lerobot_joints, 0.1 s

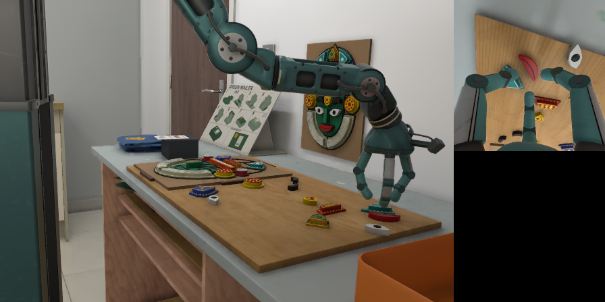R joints 12 29 57 12 -47 162, 594 -96 65, -1 1 -100, -100 -1 1, 42, tips 0 -29 152, 25 15 152, -26 15 152. Torso joints 798. Base. Camera 67 -801 302, 25 95 -18, 97 -25 3
{"j1.pos": 12.4, "j2.pos": 29.1, "j3.pos": 56.5, "j4.pos": 11.7, "j5.pos": -47.4, "j6.pos": 162.0, "grip.pos": 28, "thumb_x.pos": 0.0, "thumb_y.pos": -29.0, "thumb_z.pos": 152.2, "index_x.pos": 25.3, "index_y.pos": 14.6, "index_z.pos": 152.2, "middle_x.pos": -25.6, "middle_y.pos": 14.8, "middle_z.pos": 152.5, "t1.pos": 797.7, "forward.pos": 0.0, "left.pos": 0.0, "turn_left.pos": 0.0}

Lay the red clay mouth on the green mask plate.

{"j1.pos": 12.7, "j2.pos": 30.8, "j3.pos": 50.8, "j4.pos": 11.3, "j5.pos": -42.7, "j6.pos": 162.4, "grip.pos": 28, "thumb_x.pos": 0.0, "thumb_y.pos": -29.4, "thumb_z.pos": 152.3, "index_x.pos": 25.6, "index_y.pos": 14.2, "index_z.pos": 152.2, "middle_x.pos": -25.5, "middle_y.pos": 15.1, "middle_z.pos": 152.4, "t1.pos": 797.7, "forward.pos": -0.1, "left.pos": 0.0, "turn_left.pos": 0.0}
